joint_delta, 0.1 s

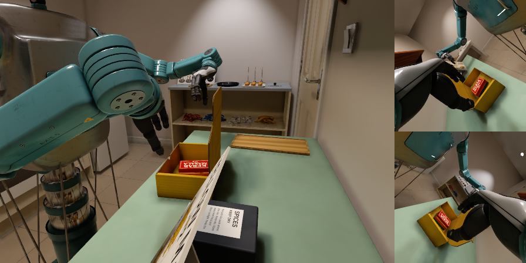R joints 45 36 -16 89 104 -96 -75, 471 -196 1003, 9 43 -90, -26 88 39, 60, tips 15 10 124, 21 84 125, 4 86 125. L joints 55 48 -38 86 118 -83 -80, 482 207 1003, 10 -41 -91, 23 90 -38, 63, tips 15 -7 125, 21 -86 126, 4 -85 126. Torso joints 312. Base. Camera 639 -614 1162, -20 93 -32, 98 20 -3

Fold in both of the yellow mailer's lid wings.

R558464459452438491362496t500501500i500499500m500498500 L535475474493437512410493t500496500i500502500m500501499 B500500500
